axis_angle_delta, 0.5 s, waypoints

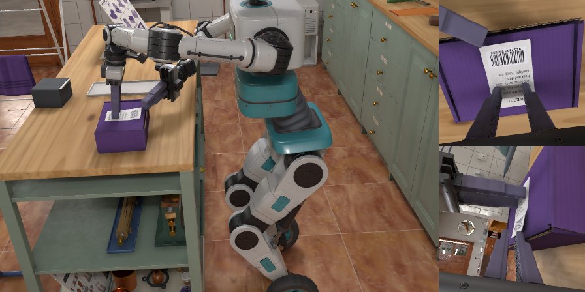R 442 36 94, 54 83 -16, 1 -20 -98, 12. L 539 71 88, 14 0 -99, -2 100 0, 36. Base. Camera 254 1517 762, -3 -87 -50, -100 6 -4

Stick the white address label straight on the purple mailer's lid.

right position: -2.4 -5.3 2.2; rotation: -0.57 0.80 0.18 0.6; gripper: 1.2
left position: 0.0 0.0 -0.4; rotation: 0.82 0.01 -0.57 0.2
base: 0.0 0.0 0.0
